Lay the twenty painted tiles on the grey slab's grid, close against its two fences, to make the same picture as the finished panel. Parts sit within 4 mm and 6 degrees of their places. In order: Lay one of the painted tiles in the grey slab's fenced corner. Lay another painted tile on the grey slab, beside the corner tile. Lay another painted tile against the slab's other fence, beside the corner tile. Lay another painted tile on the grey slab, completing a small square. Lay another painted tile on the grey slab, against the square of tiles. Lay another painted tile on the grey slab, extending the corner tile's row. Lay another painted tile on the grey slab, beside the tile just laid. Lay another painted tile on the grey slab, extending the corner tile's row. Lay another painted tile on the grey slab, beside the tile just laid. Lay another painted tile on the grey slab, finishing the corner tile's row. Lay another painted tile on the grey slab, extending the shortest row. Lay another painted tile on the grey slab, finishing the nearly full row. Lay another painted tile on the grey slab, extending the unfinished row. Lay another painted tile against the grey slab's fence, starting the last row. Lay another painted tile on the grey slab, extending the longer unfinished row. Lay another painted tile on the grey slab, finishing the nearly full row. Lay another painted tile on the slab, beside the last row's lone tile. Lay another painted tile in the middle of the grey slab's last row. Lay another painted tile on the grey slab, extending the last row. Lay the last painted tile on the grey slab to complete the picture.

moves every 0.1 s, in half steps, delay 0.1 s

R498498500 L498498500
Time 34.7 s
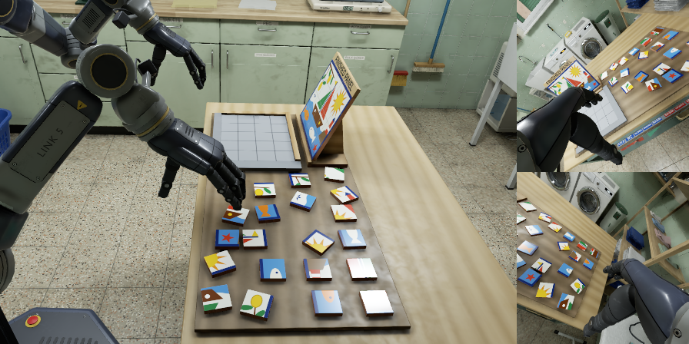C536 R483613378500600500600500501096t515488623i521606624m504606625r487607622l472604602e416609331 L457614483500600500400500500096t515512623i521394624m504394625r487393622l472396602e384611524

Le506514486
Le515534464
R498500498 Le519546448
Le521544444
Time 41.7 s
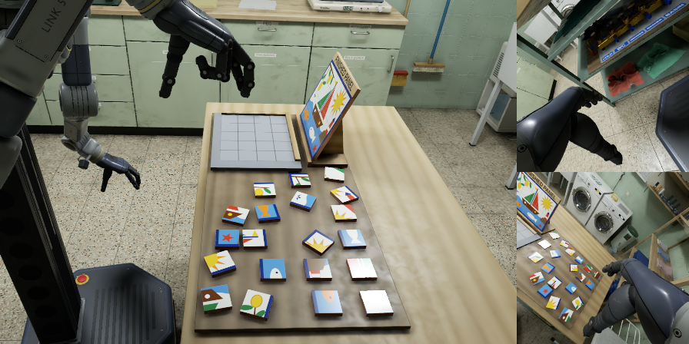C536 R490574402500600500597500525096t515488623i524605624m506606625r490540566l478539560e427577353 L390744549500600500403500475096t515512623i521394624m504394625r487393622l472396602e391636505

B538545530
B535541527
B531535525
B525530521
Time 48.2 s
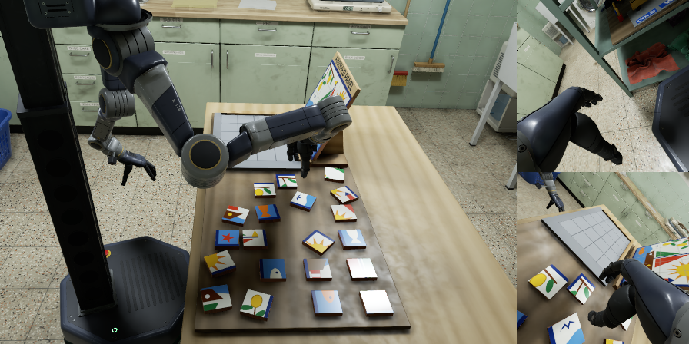C536 R532663473501600500460500592063t515508624i524586626m506587625r490540566l479539559e479624416 L394765580500600500407500463096t515512623i521394624m504394625r487393622l472396602e400657537

R401432479499422502500e504444463
R397440507499422502500e519418465
R428480544499422502500e552410500
R473524571499424502500e583420550
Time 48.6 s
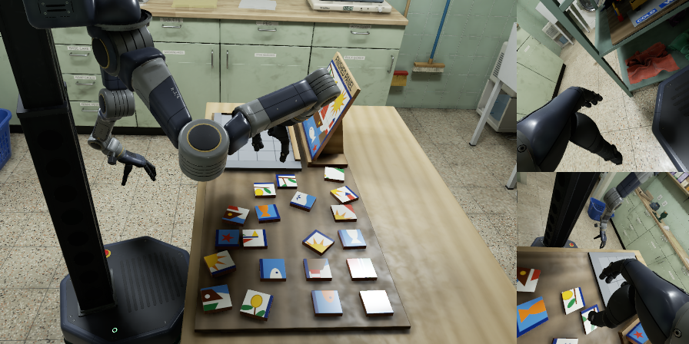C536 R513652474501600500416501554063t515508624i524586626m506586625r490540566l479539559e484609411 L394765580500600500407500463096t515512623i521394624m504394625r487393622l472396602e400657537

R527558561499428502500e589456589
R563572530499434502500e573488601
R566562508500446500500
R554544496501458498500
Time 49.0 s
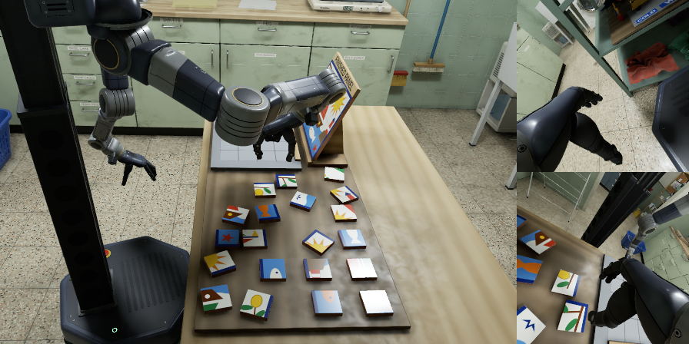C536 R525667482500600500400500505063t515508624i524586626m506586625r490540566l479539559e500603430 L394765580500600500407500463096t515512623i521394624m504394625r487393622l472396602e400657537

R535530493501472498500
R519522495500484500500
hold
R500502500
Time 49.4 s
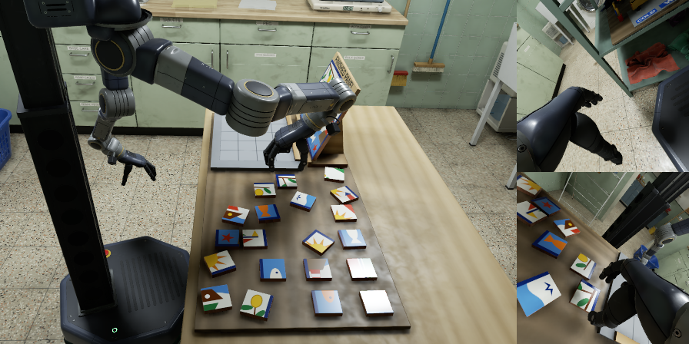C536 R529671481499600500400499494063t515508624i524586626m506586625r490540566l479539559e503604437 L394765580500600500407500463096t515512623i521394624m504394625r487393622l472396602e400657537

hold
hold
R500514500
R500528500
R499532502
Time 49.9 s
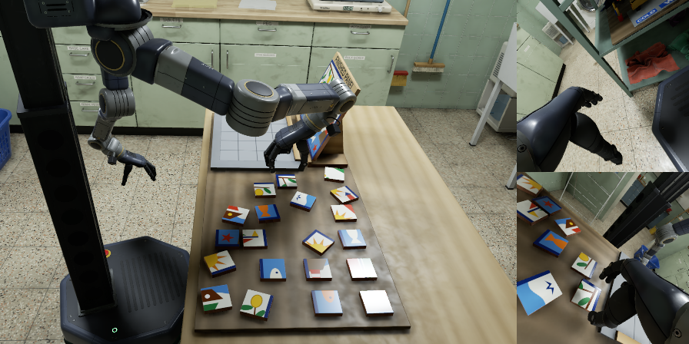C536 R529674481500600500400500494063t515508624i524586626m506586625r490540566l479539559e502606438 L394765580500600500407500463096t515512623i521394624m504394625r487393622l472396602e400657537

R497528501t500504500i500497500m501496500
R498520499t500505500i500496500m501495500
R498510499501500498500t500505500i500496500m500495500
R497504501t500505500i500495500m500495500
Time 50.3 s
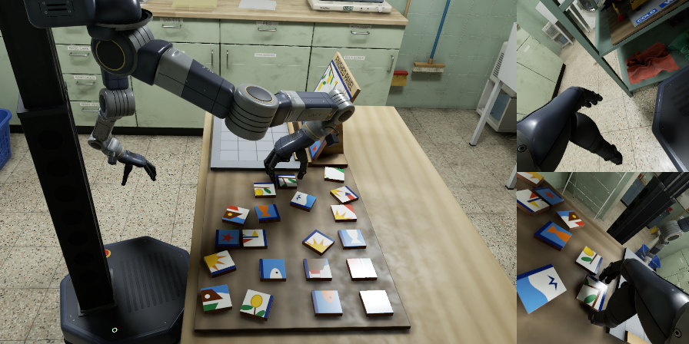C536 R529679481500600500400500494056t515512624i524582626m507582625r490540566l479539559e502608439 L394765580500600500407500463096t515512623i521394624m504394625r487393622l472396602e400657537

Rt500504500i500495500m500495500
Rt500499500i500495500m500495500
Rt500503500i500499500m500499500
Rt500508499i500498499m500498499r500501499l500500499
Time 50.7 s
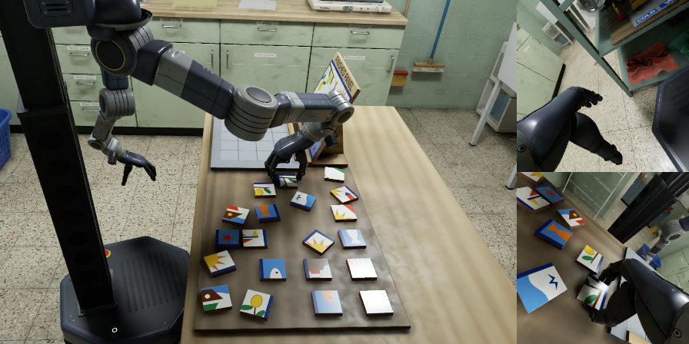C536 R529679481500600500400500494053t515511624i524579626m506579626r490540566l479539559e502608439 L394765580500600500407500463096t515512623i521394624m504394625r487393622l472396602e400657537

Rt501514499i499497499m500497499r500500497l500500497
R497494501m500496499
R498476506500504500500t501512499i499494500m500493499r500500497e505484498
R498454516500510500500i500493500r500500497l501501498
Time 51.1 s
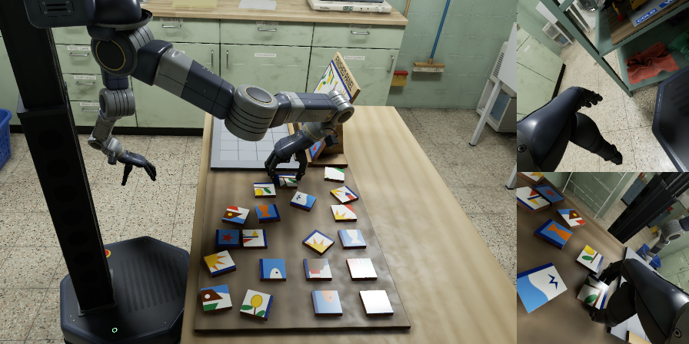C536 R529678482500600500400500495051t515514624i523580625m507580625r490540563l479539557e502607438 L394765580500600500407500463096t515512623i521394624m504394625r487393622l472396602e400657537

R498442542500526500500l501501498
R497442570500542500500t500512499r500500497l501501498
R498460599500558500500r500500497l500500498e509498525
R499480618500570500500e507506529
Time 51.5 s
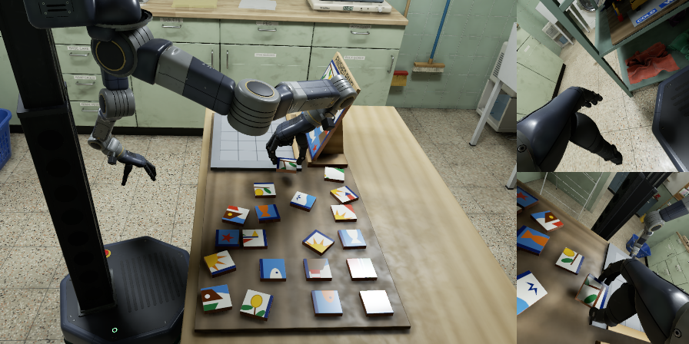C536 R529667493500600500402500518050t516514624i524579626m507579625r490540560l479540555e504605441 L394765580500600500407500463096t515512623i521394624m504394625r487393622l472396602e400657537

R497494628500576500500r500501497l500500498e503516529
R495498632501578498500e502520527
R497500633501580498500e502516527
R498500631503580499500r499501499l500501499e503512529
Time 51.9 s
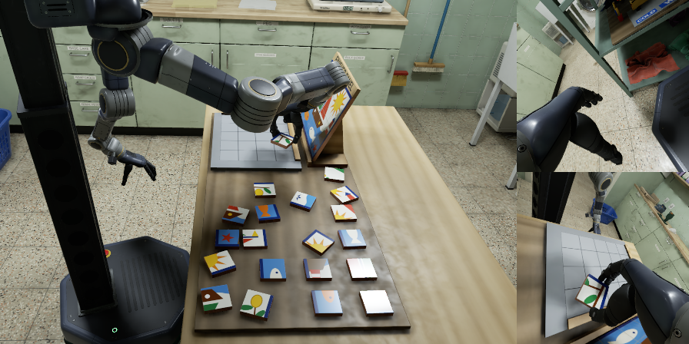C536 R529666521500600499427501569050t515514625i524579626m507579625r490541557l479540552e505608447 L394765580500600500407500463096t515512623i521394624m504394625r487393622l472396602e400657537

R498500627503576499500e503506534
R498502620501572498500e506498539
R497508601501560498500r500502499l500501499e507496542
R498512579503548497500e504496536
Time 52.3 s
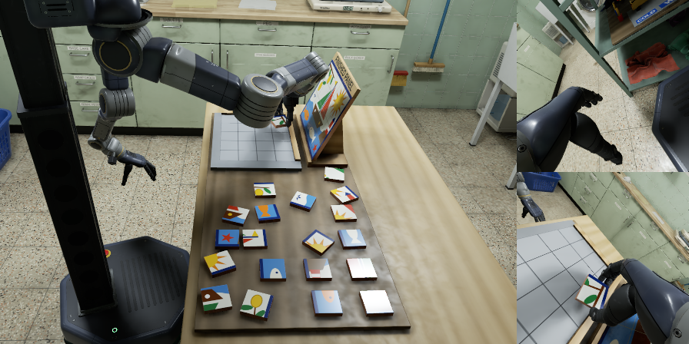C536 R529666547499600499474501597050t515514625i524579626m507579625r490541556l478541552e506607456 L394765580500600500407500463096t515512623i521394624m504394625r487393622l472396602e400657537

R500512552503532497500
R499512530501518498500
R499508513501508498500
hold
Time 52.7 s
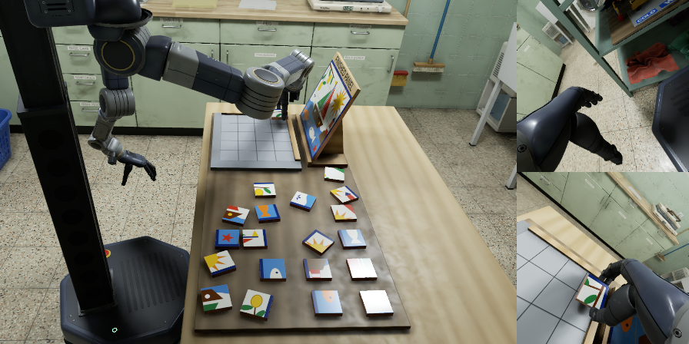C536 R529669558500600500494500600050t515514625i524579626m507579625r490543556l478542551e506607460 L394765580500600500407500463096t515512623i521394624m504394625r487393622l472396602e400657537

R499500497
hold
hold
hold
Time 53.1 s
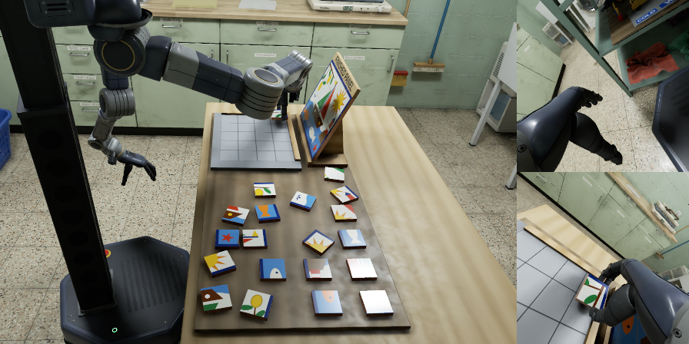C536 R529669558500600500495500600050t515514625i524579626m507579625r490543556l478542551e506607460 L394765580500600500407500463096t515512623i521394624m504394625r487393622l472396602e400657537

R499500497
Rt502513498
R499500497500502500500
hold
hold
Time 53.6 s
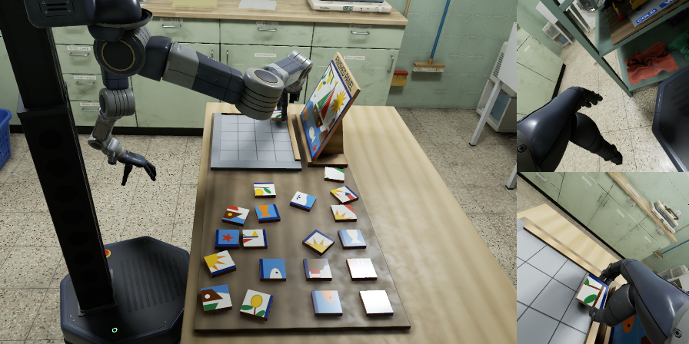C536 R529670557500600500496500600050t516514624i524579626m507579625r490543556l478542551e506608460 L394765580500600500407500463096t515512623i521394624m504394625r487393622l472396602e400657537

hold
R496510500500494500500
R494522500500492500500
R496526498500494500500
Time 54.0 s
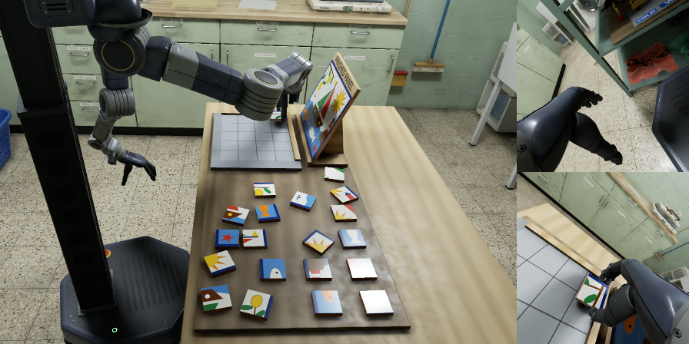C536 R529672557500600500492500600050t516514624i524579626m507579625r490543556l478542551e505609460 L394765580500600500407500463096t515512623i521394624m504394625r487393622l472396602e400657537

R500522500t500509499i499496499m499496499
R502514501t500503500i500498500m500498500
R500506500t500499500i500501500m500501500
R496498498504502500500t500498500i500502500m500502500
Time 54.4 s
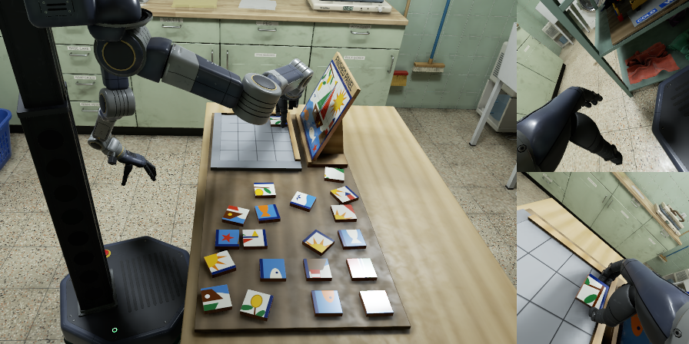C536 R529676557500600500491500600052t516513624i524580626m507580626r490543556l478542551e505612461 L394765580500600500407500463096t515512623i521394624m504394625r487393622l472396602e400657537

R493496497508502501500t500497500i500503500m500504500
R483494493517502501500t500496500i500504500m500504500
R474492494523504501500t500496500i500505500m500505500r500498504l501498502e487526453
R480490501521504502500t499497500r500499504l500499503
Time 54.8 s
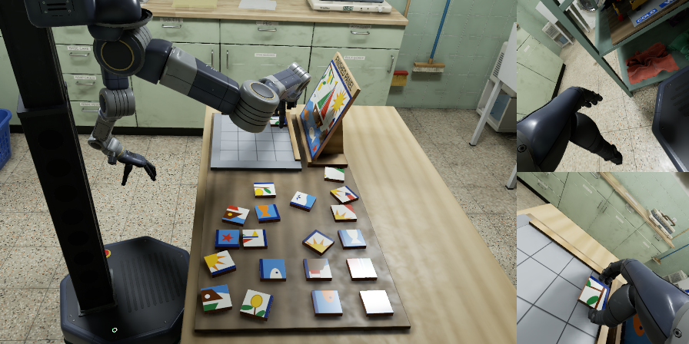C536 R526675557500599512493488599060t516509624i524584626m507584626r490543556l478542551e503616454 L394765580500600500407500463096t515512623i521394624m504394625r487393622l472396602e400657537

R491492511517502501500i500502500r500498507l500499504
R500496522511502500500r500500504l500499503
R500500526r500500504l501497504
R501498524r500500502l501498503
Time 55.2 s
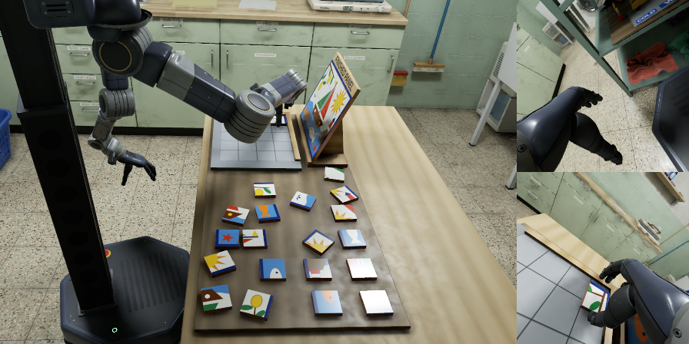C536 R525674562499598520495480598064t515507624i524586626m506586626r490541563l479539557e501619455 L394765580500600500407500463096t515512623i521394624m504394625r487393622l472396602e400657537

R499498517r500500502l501499503
R499498508t500501500r500500502
Rr500500502
Rr500499501l500501501
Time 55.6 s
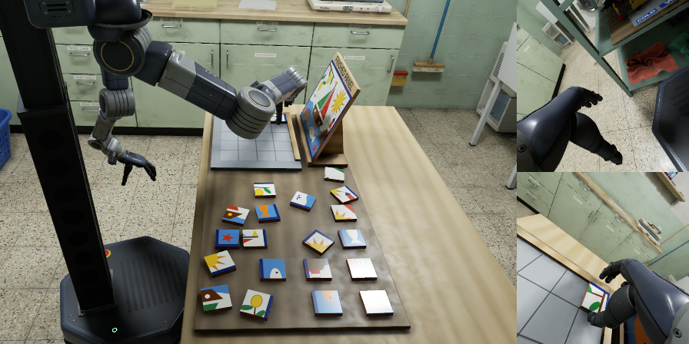C536 R526674564499598520495480598065t515506624i524586626m506586626r490541566l479539559e502618457 L394765580500600500407500463096t515512623i521394624m504394625r487393622l472396602e400657537

Rr500499501
Rt499502500
R499498493
R499492487t499503500
R498474484496498500500t500501500
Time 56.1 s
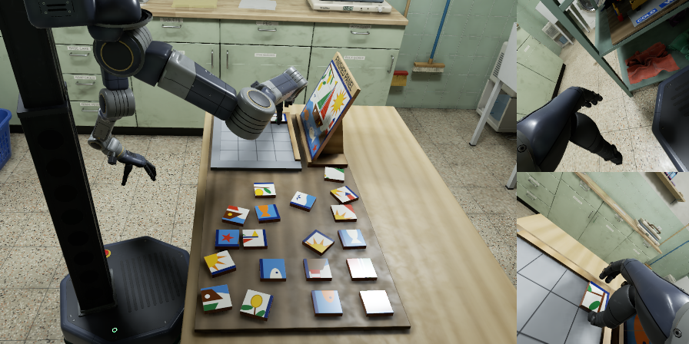C536 R526673562499598520495480598063t515508624i524586626m506586626r490540566l479539559e502618456 L394765580500600500407500463096t515512623i521394624m504394625r487393622l472396602e400657537

R496456479492498499500
R492462456487500499500e514458467
R488478430485500500500e506462448
R487490401483498499500e495472429
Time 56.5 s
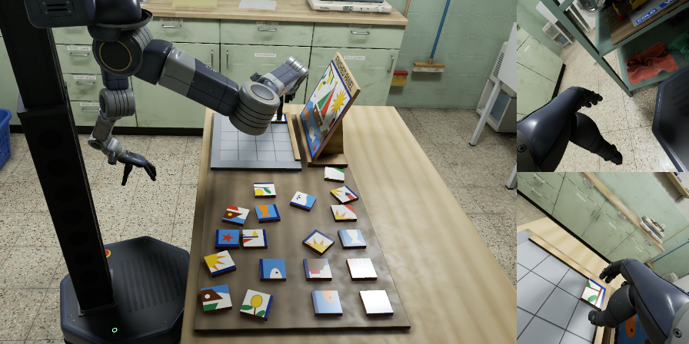C536 R524666553500599511494489599063t515508624i524586626m506586626r490540566l479539559e504611448 L394765580500600500407500463096t515512623i521394624m504394625r487393622l472396602e400657537

R483496378483498499500e483480411
R481500367485498500500e469488401
R482500365489498500500e456492397
R481500362494498500500e441496396
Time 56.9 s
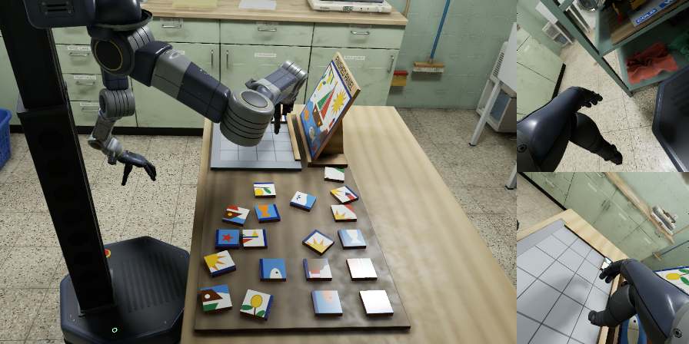C536 R521666525500600501493499600063t515508624i524586626m506586626r490540566l479539559e497608427 L394765580500600500407500463096t515512623i521394624m504394625r487393622l472396602e400657537

R481498362e426500396
R481498362e416502405
R481500362499498502500e410502415
R482502369e411500428
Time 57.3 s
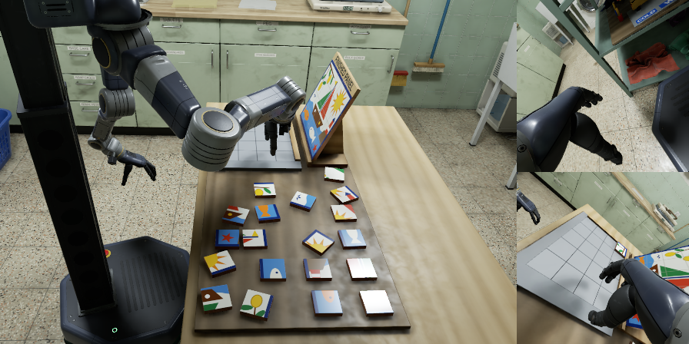C536 R517666494500600500493500600063t515508624i524586626m506586626r490540566l479539559e479608406 L394765580500600500407500463096t515512623i521394624m504394625r487393622l472396602e400657537

R483504378500498500500e415500443
R486510397e428502460
R488516419e445504475
R492520447499498502500
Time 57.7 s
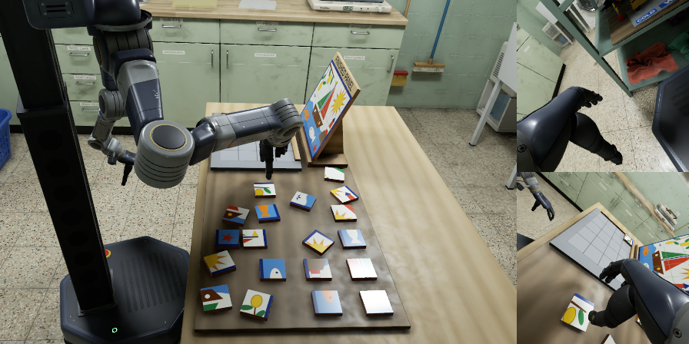C536 R514668472501600500492500600063t515508624i524586626m506586626r490540566l479539559e463608396 L394765580500600500407500463096t515512623i521394624m504394625r487393622l472396602e400657536

R495520470
R499512487
R500504496498500499500
hold
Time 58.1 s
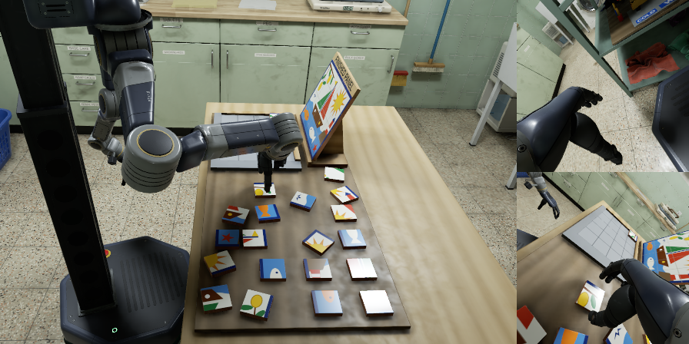C536 R514671467500600500491500600063t515508624i524586626m506586626r490540566l479539559e460610396 L394765580500600500407500463096t515512623i521394624m504394625r487393622l472396602e400657537

R497498503
R497500503
R497512503
R499526502
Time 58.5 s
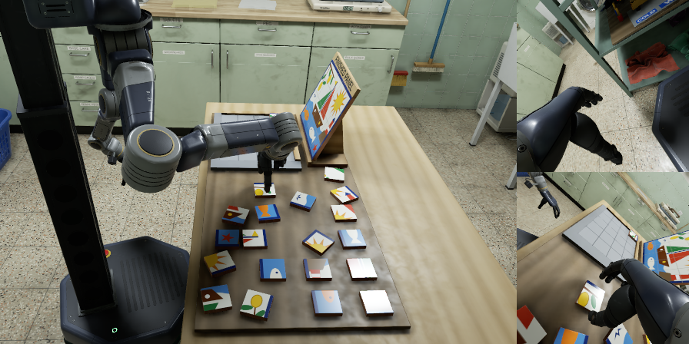C536 R514673468500600500491500600063t515508624i524586626m506586626r490540566l479539559e460610396 L394765580500600500407500463096t515512623i521394624m504394625r487393622l472396602e400657537

R499530502
R497528501t500504500i500497500m500496500
R497520501t500505500i500496500m500495500
R497510501t500505500i500496500m500495500
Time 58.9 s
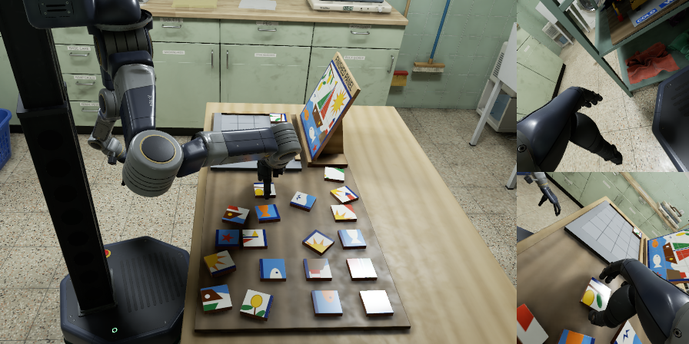C536 R514679468500600500491500600056t515512624i524583626m506583626r490540566l479539559e460614397 L394765580500600500407500463096t515512623i521394624m504394625r487393622l472396602e400657537

R497504501t500504500i500496500m500495500
Rt500504500i500495500m500495500
Rt500499500i500495500m500499500
Ri500500499m500499500
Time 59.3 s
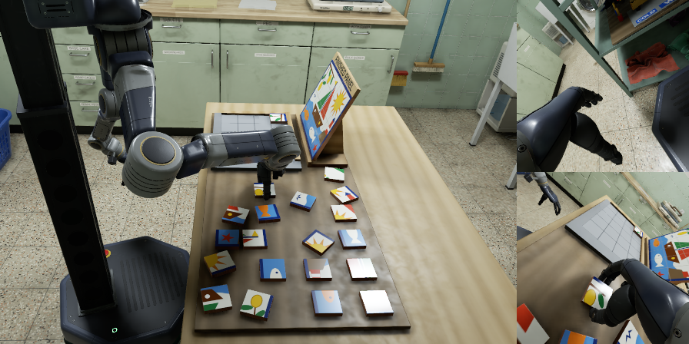C536 R514679468500600500491500600052t515512624i524580626m506580626r490540566l479539559e460614397 L394765580500600500407500463096t515512623i521394624m504394625r487393622l472396602e400657537

Rt500505500i500499500m500498499r500500499
Rt501511499i499498500m500495499r500500497l500500498
Rt501514499i499495500m500494499
Rt501512499r500500497l501500497
Ri500493499m500493499r500500497
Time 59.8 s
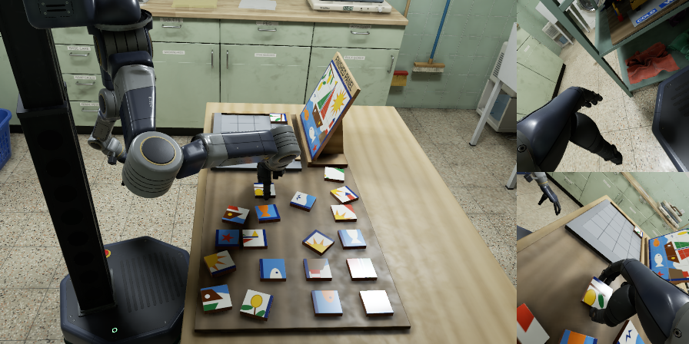C536 R514679468500600500491500600051t515514624i523580626m506580625r490540563l479539557e460614397 L394765580500600500407500463096t515512623i521394624m504394625r487393622l472396602e400657537

R498498504r500500497l501501498
Rr500500497l500500498
Rt500512499r500500497l500500498
hold
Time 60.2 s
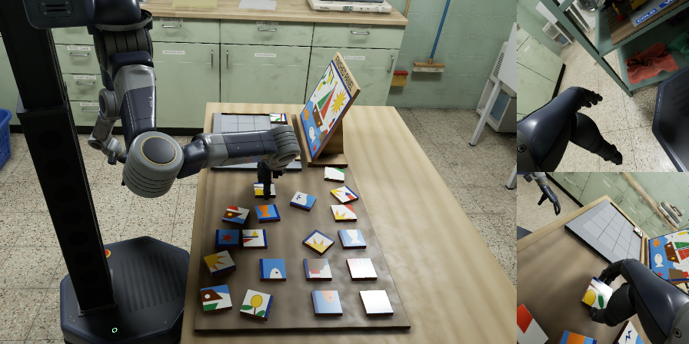C536 R514679468500600500491500600051t515513625i524579625m507579625r490540560l479540554e460614397 L394765580500600500407500463096t515512623i521394624m504394625r487393622l472396602e400657537

Rr500501497l500501498
R497486503500502500500e502488496
R498464510500506500500e503478493
R500446530500518500500r499501499l500501498e508474492
R503438560500534500500
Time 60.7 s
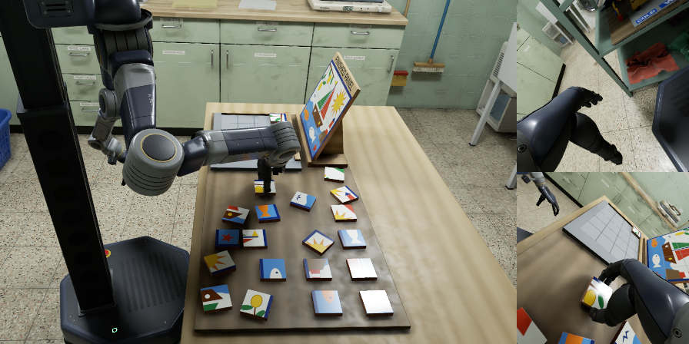C536 R514674470500600500495500600051t515513625i524579625m507579625r490541557l479541553e461610396 L394765580500600500407500463096t515512623i521394624m504394625r487393622l472396602e400657537

R505450582500546500500
R507474594500554500500r500501499
R505490597500556500500e546516530
R506494602501558498500e541568552
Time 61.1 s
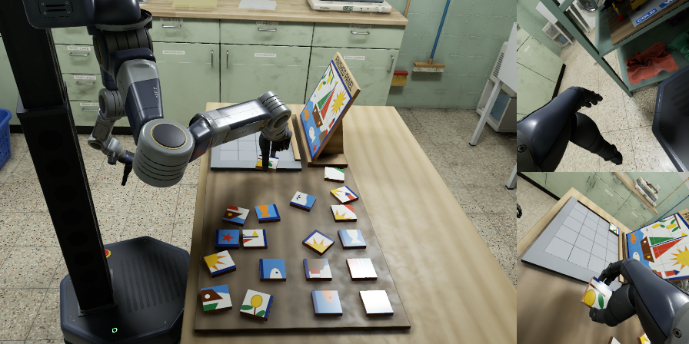C536 R516666487500600499529501596051t515513625i524579625m507579625r490542556l478541551e469609400 L394765580500600500407500463096t515512623i521394624m504394625r487393622l472396602e400657537

R508496607501560498500e536610580
R509498610501564498500e545606605
R508498612501568498500
R509500614501570498500
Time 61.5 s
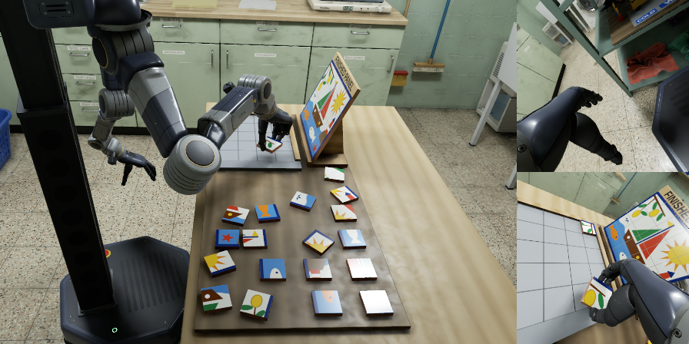C536 R518666510500600500568500573051t515513625i524579625m507579625r490542556l478541551e480629421 L394765580500600500407500463096t515512623i521394624m504394625r487393622l472396602e400657537

R511502615500568500500
R510502612500568500500e560512659
R507506603498562499500e547496649
R505510587499552497500e526490632
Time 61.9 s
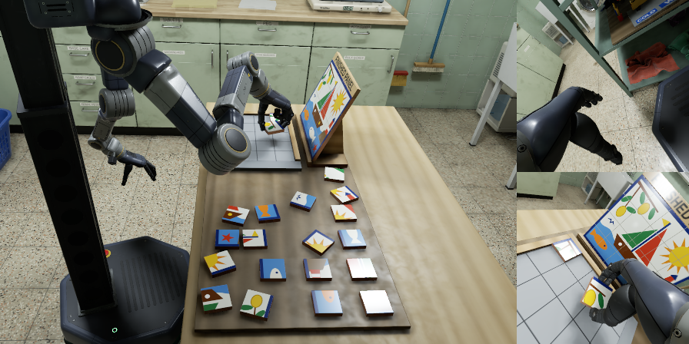C536 R521666535499600500595500531051t515513625i524579625m507579625r490542556l478541551e492633453 L394765580500600500407500463096t515512623i521394624m504394625r487393622l472396602e400657537

R502512564501538498500e511492595
R499512539501524498500
R499508517500514500500
R500504504
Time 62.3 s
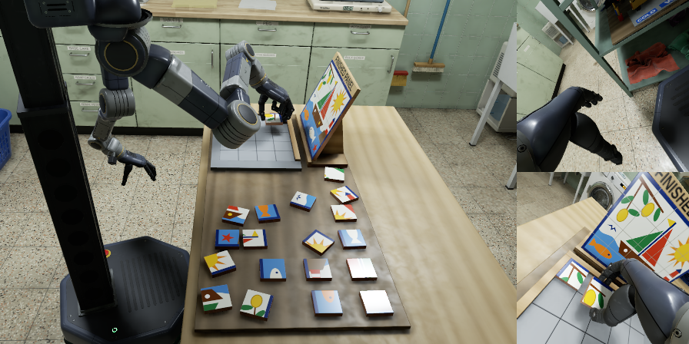C536 R521669547500600500600500506051t515513625i524579625m507579625r490542556l478541551e493631468 L394765580500600500407500463096t515512623i521394624m504394625r487393622l472396602e400657537

R500500500
hold
hold
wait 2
R498498495
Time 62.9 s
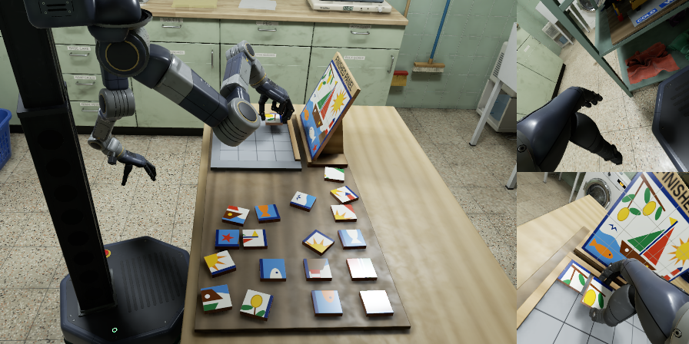C536 R522669548500600500600500505051t515513625i524579625m507579625r490542556l478541551e493631469 L394765580500600500407500463096t515512623i521394624m504394625r487393622l472396602e400657537

hold
hold
hold
R498512499
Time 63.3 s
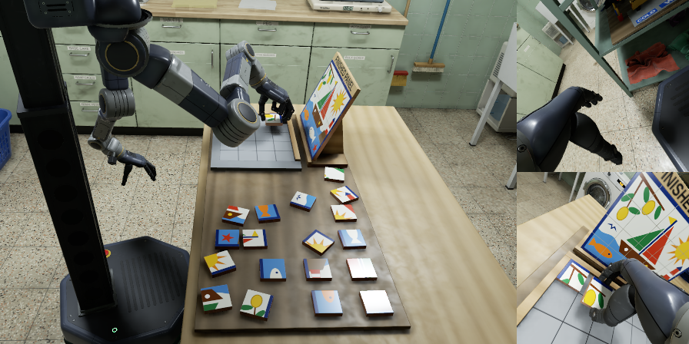C536 R522669547500600500600500505051t515513625i524579625m507579625r490542556l478541551e493632468 L394765580500600500407500463096t515512623i521394624m504394625r487393622l472396602e400657537

R500526500501498498500
R500528500
R498522499t501510499i500496500m499495499r500501500
R497514501t500503500i500499500m500498500
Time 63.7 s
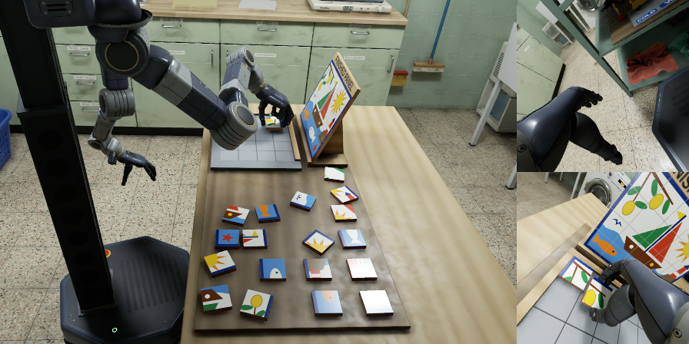C536 R522675547501600500600500506051t515513625i524579625m507579625r490542556l478541551e492634467 L394765580500600500407500463096t515512623i521394624m504394625r487393622l472396602e400657537

R498506504t500499500i500501500m500501500r500499500
R497500503502500496500t500498500i500502500m500502500r500499500
R496494500501500492500t500497500i500503500m500504500
R495492496501500483500t500496500i500504500m500504500
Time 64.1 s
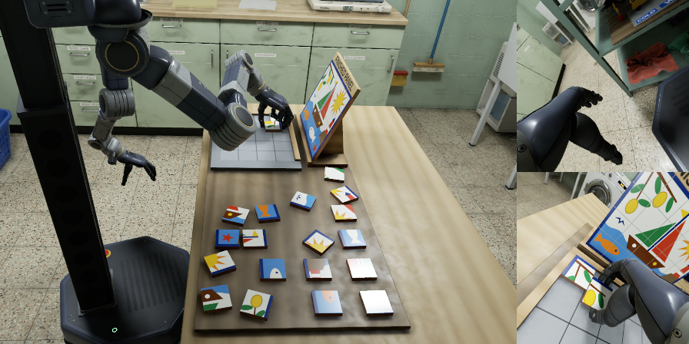C536 R522675548503600500600497506055t515511625i524581625m506581626r490542556l478541551e491634468 L394765580500600500407500463096t515512623i521394624m504394625r487393622l472396602e400657537

R496492494501502477500t500496500i500505500m500505500r500500503l500500503
R502492494500502478500r500499504l500499503e502498494
R512494498501500483500r500499508l501498506
R521496502502500490500l500499504
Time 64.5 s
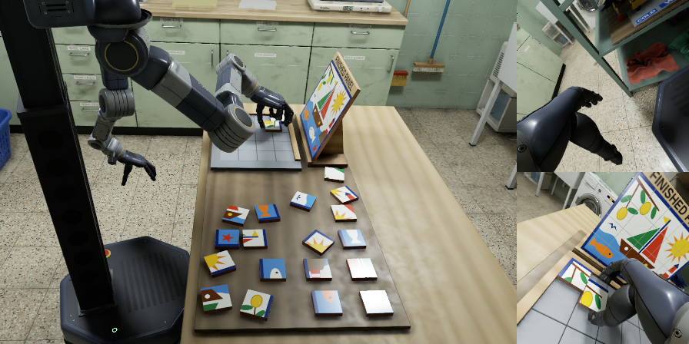C536 R523674547519598501598481505064t515507625i524586625m506586626r490541560l478540554e491634467 L394765580500600500407500463096t515512623i521394624m504394625r487393622l472396602e400657537

R524498504l500500503
R523498503r500500502l500500502
R516498502r500500502
hold
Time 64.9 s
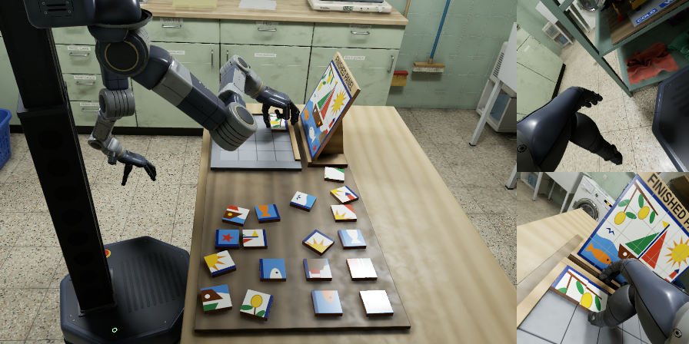C536 R528674548520598501598480505064t515507625i524586625m506586626r490541565l478540558e492633467 L394765580500600500407500463096t515512623i521394624m504394625r487393622l472396602e400657537

Rt501501500l500500501
hold
Rt501502500
Rl501499501
R492498499t500502500
R488492497
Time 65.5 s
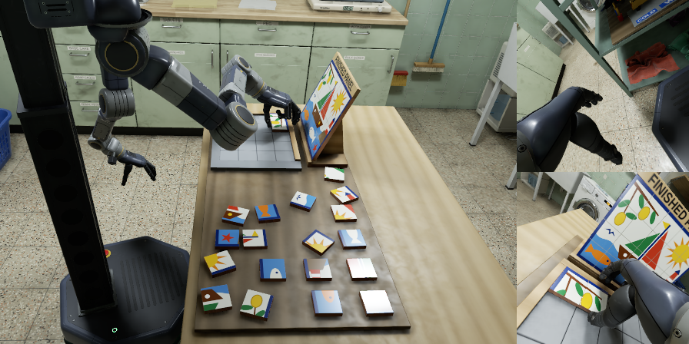C536 R528674548520598501598480505064t515507625i524586625m506586626r490541566l479539560e492633467 L394765580500600500407500463096t515512623i521394624m504394625r487393622l472396602e400657537

R490474492498500504500
R497456481499504508500
R504462458499510513500t500499500e509490478
R507478431500516515500e502498458
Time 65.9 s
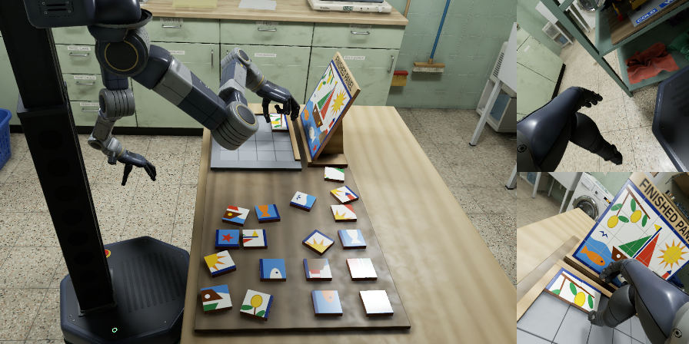C536 R527666542513599500599487500063t515508625i524586625m506586626r490541566l479539560e493632465 L394765580500600500407500463096t515512623i521394624m504394625r487393622l472396602e400657537

R507492404501522518500e491510438
R509498385501526518500e478518426
R509498374501530513500e469522422
R504498370501532509500e461522421
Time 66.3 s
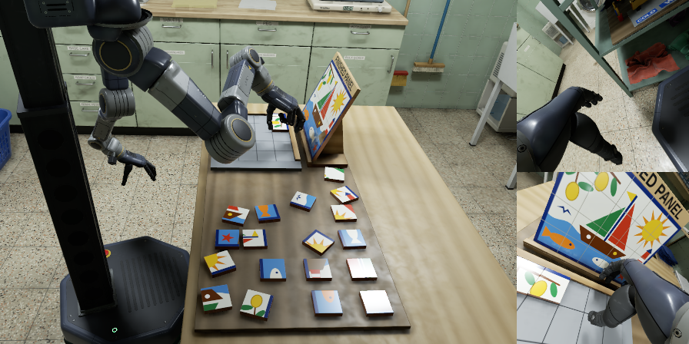C536 R529666520503600500598498483064t515507625i524586625m506586626r490541566l479539560e489636449 L394765580500600500407500463096t515512623i521394624m504394625r487393622l472396602e400657537

R502500369500534504500e455520425
R501500371499534502500e449518429
R500500370499536502500e445518434
R498500369498536499500e441514439
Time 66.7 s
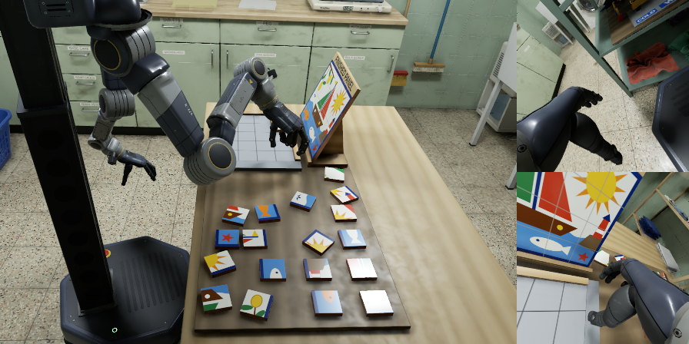C536 R529666492500600501591500458064t515507625i524586625m506586626r490541566l479539560e477640433 L394765580500600500407500463096t515512623i521394624m504394625r487393622l472396602e400657537

R495500370498536499500e439512444
R492498371497538501500e437510453
R491498371499540502500e439506460
R490498372500540500500e439504464
